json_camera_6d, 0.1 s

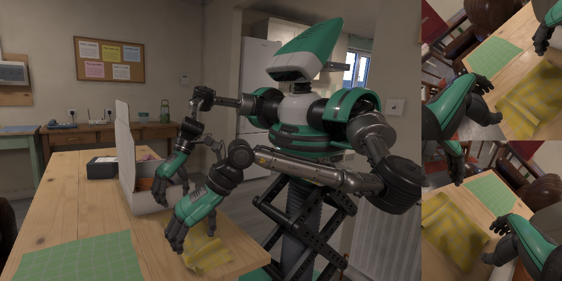R -108 173 706, 10 96 25, -75 24 -61, 58, tips 15 11 124, 21 83 126, 4 83 126, -13 84 122, -28 86 110. L -37 215 526, 5 92 38, 96 -15 23, 58, tips 15 -10 124, 21 -83 126, 4 -83 125, -12 -84 122, -28 -86 109. Base. Camera 1205, 3 -98 -21
{"right": {"position": [-0.108, 0.173, 0.706], "rotation": [0.648, 0.131, -0.750, -0.755, 0.239, -0.611], "gripper": 0.058, "thumb": [0.015, 0.011, 0.124], "index": [0.021, 0.083, 0.126], "middle": [0.004, 0.083, 0.126], "ring": [-0.013, 0.084, 0.122], "little": [-0.028, 0.086, 0.110]}, "left": {"position": [-0.037, 0.215, 0.526], "rotation": [-0.267, -0.356, 0.895, 0.962, -0.146, 0.229], "gripper": 0.058, "thumb": [0.015, -0.010, 0.124], "index": [0.021, -0.083, 0.126], "middle": [0.004, -0.083, 0.125], "ring": [-0.012, -0.084, 0.122], "little": [-0.028, -0.086, 0.109]}, "base": [0.000, 0.000, 0.000]}

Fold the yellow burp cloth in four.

{"right": {"position": [-0.099, 0.170, 0.707], "rotation": [0.719, 0.131, -0.683, -0.691, 0.241, -0.681], "gripper": 0.058, "thumb": [0.015, 0.010, 0.124], "index": [0.021, 0.083, 0.126], "middle": [0.004, 0.083, 0.126], "ring": [-0.013, 0.084, 0.122], "little": [-0.028, 0.086, 0.110]}, "left": {"position": [-0.039, 0.212, 0.526], "rotation": [-0.165, -0.335, 0.928, 0.985, -0.107, 0.137], "gripper": 0.058, "thumb": [0.015, -0.010, 0.124], "index": [0.021, -0.083, 0.126], "middle": [0.004, -0.083, 0.125], "ring": [-0.012, -0.084, 0.122], "little": [-0.028, -0.086, 0.109]}, "base": [0.000, 0.000, 0.000]}
